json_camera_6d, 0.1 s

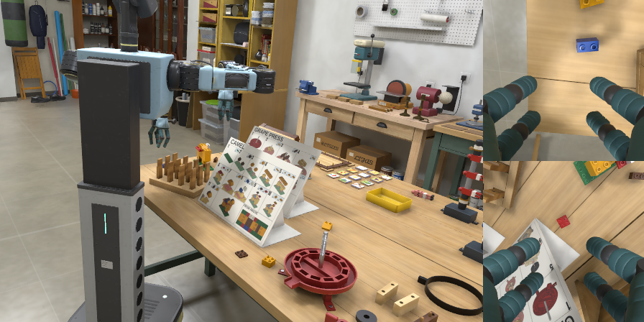R -74 -209 1868, -5 94 35, 16 -33 93, 39, tips 18 -28 131, 19 28 131, -19 27 131, -19 -28 131. L -412 -87 1980, -18 96 23, 70 28 -66, 45, tips 18 30 131, 19 -31 131, -19 -30 131, -19 30 131. Base. Camera 1501, 7 -94 -33
{"right": {"position": [-0.074, -0.209, 1.868], "rotation": [-0.986, -0.099, 0.135, 0.161, -0.334, 0.929], "gripper": 0.039, "thumb": [0.018, -0.028, 0.131], "index": [0.019, 0.028, 0.131], "middle": [-0.019, 0.027, 0.131], "ring": [-0.019, -0.028, 0.131]}, "left": {"position": [-0.412, -0.087, 1.980], "rotation": [0.695, -0.043, 0.718, 0.697, 0.283, -0.658], "gripper": 0.045, "thumb": [0.018, 0.030, 0.131], "index": [0.019, -0.031, 0.131], "middle": [-0.019, -0.030, 0.131], "ring": [-0.019, 0.030, 0.131]}, "base": [0.000, 0.000, 0.000]}

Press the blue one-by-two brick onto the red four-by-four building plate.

{"right": {"position": [-0.049, -0.211, 1.803], "rotation": [-0.958, -0.157, 0.239, 0.277, -0.299, 0.913], "gripper": 0.039, "thumb": [0.018, -0.028, 0.130], "index": [0.019, 0.027, 0.131], "middle": [-0.019, 0.027, 0.131], "ring": [-0.019, -0.028, 0.131]}, "left": {"position": [-0.375, -0.055, 1.984], "rotation": [0.663, -0.058, 0.747, 0.729, 0.276, -0.626], "gripper": 0.045, "thumb": [0.018, 0.031, 0.131], "index": [0.019, -0.031, 0.131], "middle": [-0.019, -0.030, 0.131], "ring": [-0.019, 0.030, 0.131]}, "base": [0.000, 0.000, 0.000]}
